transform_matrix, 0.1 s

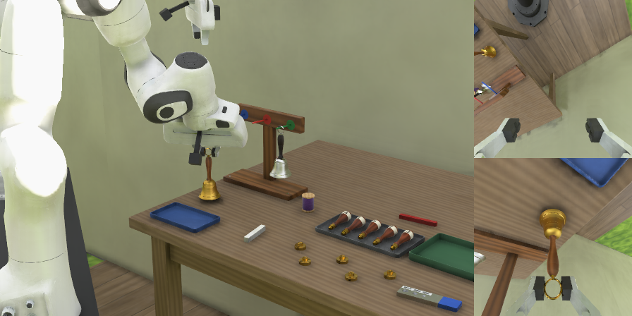R 479 -17 125, 20 39 -90, -88 47 0, 19. L 534 281 349, 0 0 -100, 0 100 0, 80. Camera 81 -1796 747, 24 91 -33, 97 -26 -2
right matrix: -0.428 -0.880 0.205 0.479 -0.791 0.475 0.386 -0.017 -0.437 0.004 -0.899 0.125; gripper: 0.019
left matrix: -1.000 0.000 0.000 0.534 0.000 1.000 0.000 0.281 0.000 0.000 -1.000 0.349; gripper: 0.080

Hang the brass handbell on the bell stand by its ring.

right matrix: -0.515 -0.821 0.247 0.485 -0.737 0.571 0.361 -0.010 -0.437 0.004 -0.899 0.151; gripper: 0.000
